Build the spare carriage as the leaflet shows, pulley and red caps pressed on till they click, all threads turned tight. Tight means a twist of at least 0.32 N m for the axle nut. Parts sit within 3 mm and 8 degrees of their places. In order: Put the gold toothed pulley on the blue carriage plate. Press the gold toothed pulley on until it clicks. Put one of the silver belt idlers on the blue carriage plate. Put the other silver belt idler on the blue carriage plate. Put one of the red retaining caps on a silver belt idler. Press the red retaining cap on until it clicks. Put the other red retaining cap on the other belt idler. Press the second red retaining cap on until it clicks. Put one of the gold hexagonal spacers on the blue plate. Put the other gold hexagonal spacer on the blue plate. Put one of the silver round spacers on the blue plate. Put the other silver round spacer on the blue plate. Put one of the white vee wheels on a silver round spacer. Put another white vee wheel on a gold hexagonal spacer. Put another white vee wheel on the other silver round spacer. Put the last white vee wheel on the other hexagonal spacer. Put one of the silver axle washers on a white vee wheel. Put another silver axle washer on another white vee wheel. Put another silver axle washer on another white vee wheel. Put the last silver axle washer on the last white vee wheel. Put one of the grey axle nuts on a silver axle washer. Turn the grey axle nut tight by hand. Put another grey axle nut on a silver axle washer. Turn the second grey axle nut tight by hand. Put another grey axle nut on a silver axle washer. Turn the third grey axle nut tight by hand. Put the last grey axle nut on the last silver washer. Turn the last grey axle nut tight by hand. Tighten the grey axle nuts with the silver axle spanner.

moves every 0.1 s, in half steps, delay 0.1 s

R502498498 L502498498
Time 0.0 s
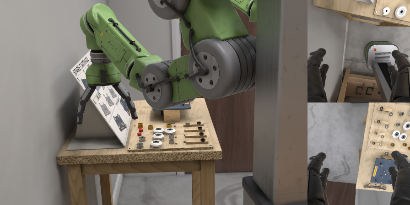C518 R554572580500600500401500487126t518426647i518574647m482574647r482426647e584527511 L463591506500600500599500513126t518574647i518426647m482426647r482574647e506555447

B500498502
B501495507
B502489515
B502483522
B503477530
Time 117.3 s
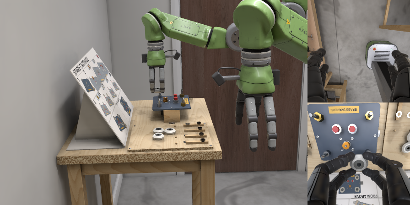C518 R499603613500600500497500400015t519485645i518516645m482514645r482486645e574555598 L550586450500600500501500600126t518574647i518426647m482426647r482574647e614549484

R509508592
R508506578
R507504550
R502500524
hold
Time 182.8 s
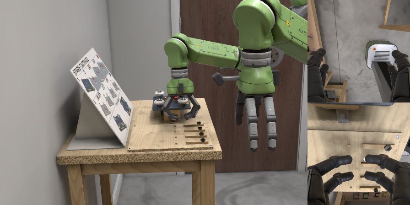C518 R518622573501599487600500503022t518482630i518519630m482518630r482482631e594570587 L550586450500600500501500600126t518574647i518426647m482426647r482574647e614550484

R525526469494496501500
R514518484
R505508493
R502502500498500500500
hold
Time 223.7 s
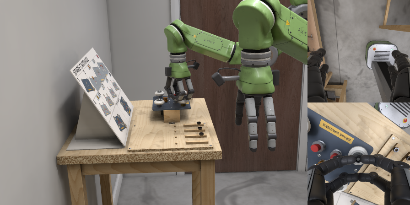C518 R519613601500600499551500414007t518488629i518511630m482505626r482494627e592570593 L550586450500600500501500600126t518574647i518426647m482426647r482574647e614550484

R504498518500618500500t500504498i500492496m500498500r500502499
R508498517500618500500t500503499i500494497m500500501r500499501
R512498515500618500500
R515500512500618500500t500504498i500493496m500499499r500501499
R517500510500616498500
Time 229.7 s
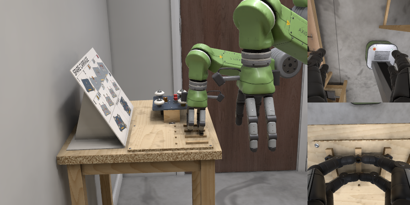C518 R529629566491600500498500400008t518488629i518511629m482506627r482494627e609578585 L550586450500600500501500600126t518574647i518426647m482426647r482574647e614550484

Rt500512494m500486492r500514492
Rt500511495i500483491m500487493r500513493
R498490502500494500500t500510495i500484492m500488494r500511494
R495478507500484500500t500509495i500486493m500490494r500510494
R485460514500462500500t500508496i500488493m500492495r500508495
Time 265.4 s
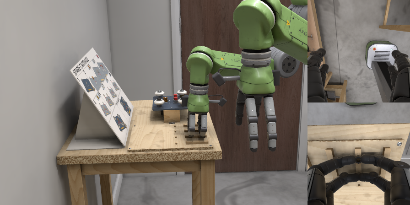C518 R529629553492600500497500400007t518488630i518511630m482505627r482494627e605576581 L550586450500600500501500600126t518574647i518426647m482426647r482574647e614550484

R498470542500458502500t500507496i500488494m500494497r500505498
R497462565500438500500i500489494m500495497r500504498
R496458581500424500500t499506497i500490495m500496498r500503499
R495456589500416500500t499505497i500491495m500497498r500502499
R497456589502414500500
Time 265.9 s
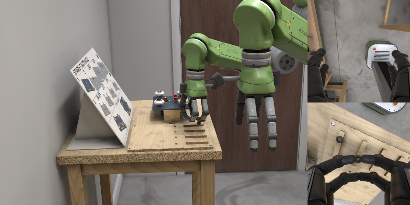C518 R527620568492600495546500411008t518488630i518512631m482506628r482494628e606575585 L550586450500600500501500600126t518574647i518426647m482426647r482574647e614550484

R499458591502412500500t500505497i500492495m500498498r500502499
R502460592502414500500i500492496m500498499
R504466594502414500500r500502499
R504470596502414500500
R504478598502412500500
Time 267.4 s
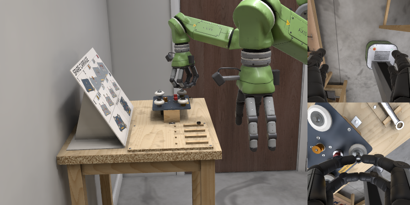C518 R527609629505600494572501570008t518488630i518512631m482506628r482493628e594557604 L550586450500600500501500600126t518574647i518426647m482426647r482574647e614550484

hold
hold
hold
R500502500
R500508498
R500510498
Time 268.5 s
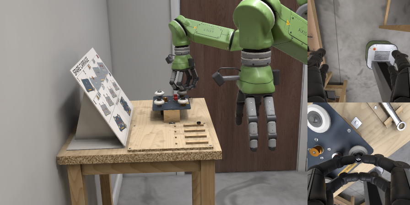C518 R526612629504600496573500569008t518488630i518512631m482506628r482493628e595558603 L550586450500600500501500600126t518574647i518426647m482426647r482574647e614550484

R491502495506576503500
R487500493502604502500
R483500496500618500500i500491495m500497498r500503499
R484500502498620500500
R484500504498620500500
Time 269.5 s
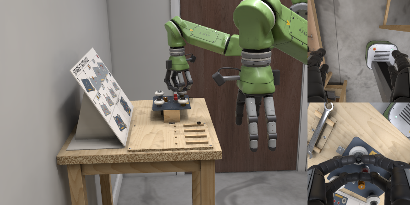C518 R519612630500600500549500413008t518488630i518512630m482506628r482493628e590564604 L550586450500600500501500600126t518574647i518426647m482426647r482574647e614550484

R502500518500620500500
R506498517500620500500
R510498517500618500500
R514500515500618500500
R515500510500620500500
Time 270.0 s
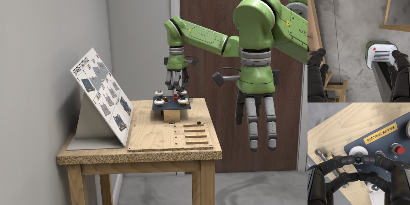C518 R520612634500600499445500417008t518488630i518512630m482506628r482493628e589566606 L550586450500600500501500600126t518574647i518426647m482426647r482574647e614550484

R519500508500620500500
R521500504500620500500
R520500500500618500500
R520500496500620500500
R519498492500620498500
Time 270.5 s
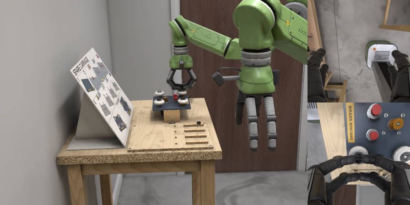C518 R524612636500600500401500511008t518488630i518512630m482506628r482493628e592570606 L550586450500600500501500600126t518574647i518426647m482426647r482574647e614550484

R517498488500620498500
R513500487500612500500
R509500491500570500500
R504500496500526500500
R502500500500504500500
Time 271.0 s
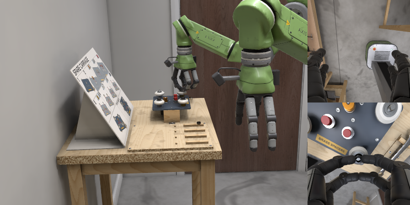C518 R527612634500600500449500586008t518488630i518512630m482506628r482493628e595573604 L550586450500600500501500600126t518574647i518426647m482426647r482574647e614550484

hold
Rt500504498i500493497m500497499
R502500500500496500500t500502499i500497499m500499499r500501499
R500500502500484500500t500499500i500501500m500501500r500499500
R497500508500444500500t500499500i500501500
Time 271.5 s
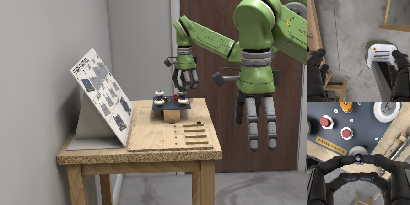C518 R527613634500600500452500587009t518488630i518512631m482506628r482493628e595573604 L550586450500600500501500600126t518574647i518426647m482426647r482574647e614550484

R493498511500404500500t500498500i500502500m500502500r500498500
R489498511500386500500t500498500i500502500m500503500r500497500
R485498508500380500500t500496500i500504500m500504500r500496500
R484498504500380500500t500496499i500503499
R484498500500380502500t500498500i500501500m500505501r500496501
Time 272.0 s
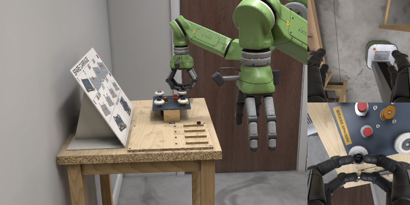C518 R524613636501600500401501516017t518483630i518516631m482510628r482489628e592570606 L550586450500600500501500600126t518574647i518426647m482426647r482574647e614550484

R483498496500380502500t500501501m500505502r500496502
R485498491500380500500m500505502r500496502
R489498489500380500500t500501500
R491498487500380502500r500498501
R492498483500380502500
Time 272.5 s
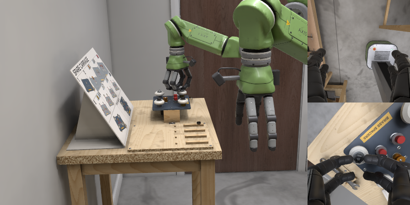C518 R520613635500600500441500419018t518483631i518517631m482516630r482485630e589567606 L550586450500600500501500600126t518574647i518426647m482426647r482574647e614550484

R496498482500380500500
R502498482500382500500
R506498481500380500500
R508498483500380500500
R512498485500380500500
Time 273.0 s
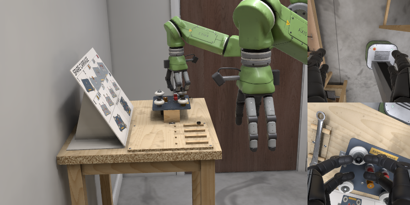C518 R519612630500600500545500411018t518483630i518517631m482516630r482484630e590565604 L550586450500600500501500600126t518574647i518426647m482426647r482574647e614550484

R515498486500382500500
R517498490500380500500
R519498494498380500500
R522498498498380500500
R521500504500380500500
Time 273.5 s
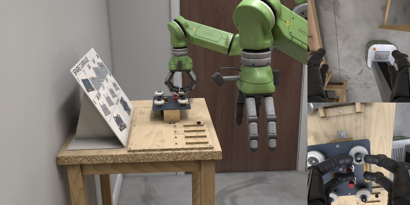C518 R523612627500600500599500488018t518483630i518517631m482516630r482484630e594563602 L550586450500600500501500600126t518574647i518426647m482426647r482574647e614550484

R519500506500380502500
R517498510500378500500
R515498512500388500500
R509498509500428500500
R504500504500472500500
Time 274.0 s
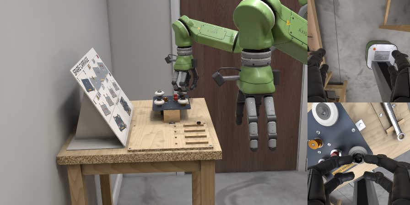C518 R527612630500600500557500582018t518483630i518517631m482516630r482484630e598560602 L550586450500600500501500600126t518574647i518426647m482426647r482574647e614550484

hold
hold
R502498498500504500500t500503500i500497500m500497500r500502500
R502498498500510500500t500505500i500495500m500495500r500505500
R497498494500538500500i500495500
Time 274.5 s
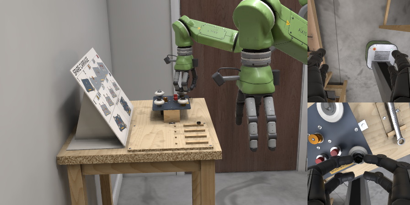C518 R527612630500600500548500588015t518485630i518515631m482515630r482485630e598560602 L550586450500600500501500600126t518574647i518426647m482426647r482574647e614550484

R493498493500570500500t500504500i500495500m500495500r500505500
R491500491500594500500t500502498i500495497m500496498r500504498
R489500491500606500500t500507495i500486491m500488493r500511493
R485498493500612500500t500512491i500479485m500483487r500517487
R484498498500614500500i500481487m500486490r500514490
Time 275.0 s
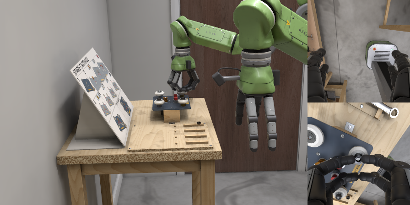C518 R525613628501600500595500532008t518488630i518511630m482506627r482493627e596562602 L550586450500600500501500600126t518574647i518426647m482426647r482574647e614550484

R484498502500614500500t501512493i500481488m500487492r500513492
R484496504502612500500t501511494i500482490m500489494r500511494
R487498507502612500500t500510495i500483491m500490495r500510495
R487498511500614502500t500509495i500485492m500491496r500509496
R491498515500614502500t500508495i500486492m500493496r500507496
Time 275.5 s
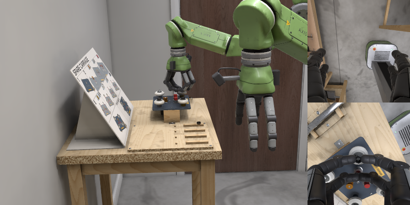C518 R520613629500600500576500435007t518488630i518511630m482505627r482494627e592564603 L550586450500600500501500600126t518574647i518426647m482426647r482574647e614550484

R494498517500614500500t500507496i500488493m500494497r500505497
R496498517500614500500t500506497i500489494m500496497r500504498
R500498518500614500500i500490495m500497498r500503499
R506498517500612500500t500505497
R508498517500612500500t500505497i500491495m500497498r500502499
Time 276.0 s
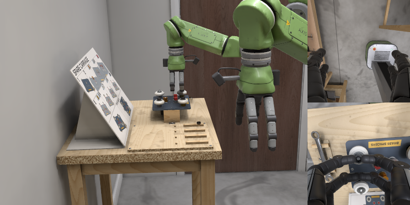C518 R519612633500600500482500402008t519488630i518512631m482506628r482494628e589566605 L550586450500600500501500600126t518574647i518426647m482426647r482574647e614550484

R512500515500612500500i500491495
R513498513500614500500t500505498m500498499
R517498510500614500500
R519500506500614500500
R520500502500612498500t500505497r500502499
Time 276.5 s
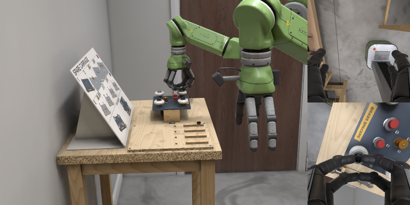C518 R522612636500600500406500465008t519488631i518512631m482506628r482494628e590568606 L550586450500600500501500600126t518574647i518426647m482426647r482574647e614550484

R520500500500614500500
R520500496500614500500i500492496
R517498492500612500500
R515500490500612500500i501491495m500497498r500503499
R513500487500606500500i501491495
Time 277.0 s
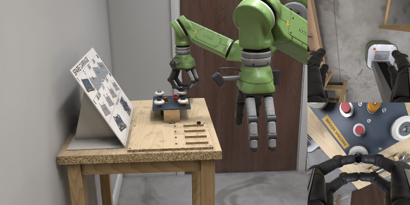C518 R526613636500600500422500563008t519488630i518512631m482506628r482493628e593572605 L550586450500600500501500600126t518574647i518426647m482426647r482574647e614550484

R509498491500568500500i501491495
Rt500506497i501491495r500503498
Ri501491495
R502498500500500500500
hold
hold
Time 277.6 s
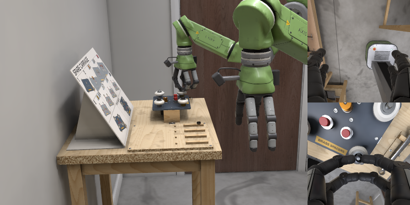C518 R527613634500600500453500589008t519488630i518512631m482506628r482494628e595573604 L550586450500600500501500600126t518574647i518426647m482426647r482574647e614550484

hold
R502498500500496500500t500504498i501494497m500498499r500502499
R500498502500484500500t500501500i500498500m500499500r500501500
R497500506500446500500t500499500i500501500m500501500r500499500
R493500511500406500500t500498500i500501500m500502500r500498500
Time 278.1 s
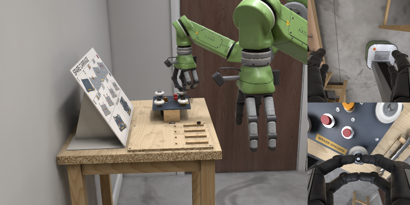C518 R527612635500600500445500584009t519487631i518512631m482506628r482493628e594573605 L550586450500600500501500600126t518574647i518426647m482426647r482574647e614550484

R489500511500384500500i500502500m500502500r500498500
R485500508498380500500t500498500i500503500m500503500r500497500
R482500502498378500500t500496500i500504500m500504500r500496500
R484498500500380502500i500504500
R483496496500380502500i500503500
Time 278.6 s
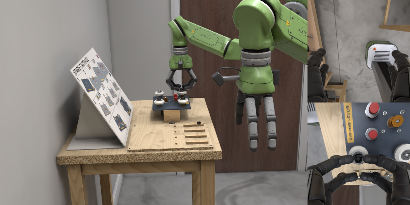C518 R523613636500600499400500494017t519483631i518516631m482510628r482489628e591570606 L550586450500600500501500600126t518574647i518426647m482426647r482574647e614550484

R485496491500380502500t500500499i500501500m500503501r500497501
R487498489500380502500t500501500i500499500m500504502r500497502
R491500487500380500500r500496502
R494498484502380500500m500503501
R498498480500380502500
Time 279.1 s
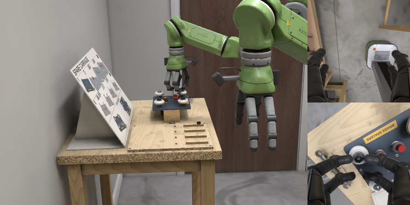C518 R519613634500600500460500409019t519483631i518517631m482515630r482485630e589567606 L550586450500600500501500600126t518574647i518426647m482426647r482574647e614550484

R502498480500380502500
R506498481500380500500
R508498483500380500500
R510500485500380500500
R515500486500380500500
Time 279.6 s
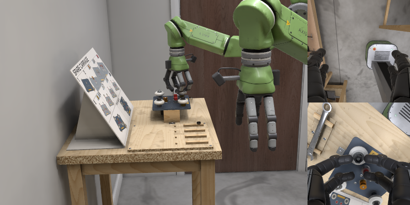C518 R520613630500600500554500416019t519483631i518517631m482516630r482484630e591565604 L550586450500600500501500600126t518574647i518426647m482426647r482574647e614550484

R519498490500380500500
R519498494500380500500
R520498500500380500500
R521498504500380500500
R519498506500380500500
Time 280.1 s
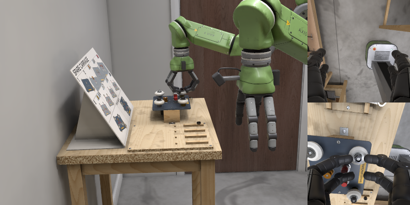C518 R524613628500600500600500510019t519483631i518517631m482516630r482484630e595563602 L550586450500600500501500600126t518574647i518426647m482426647r482574647e614550484

R517500508500380500500
R515500510498388500500
R509498509498428500500
R504498504500474500500
hold
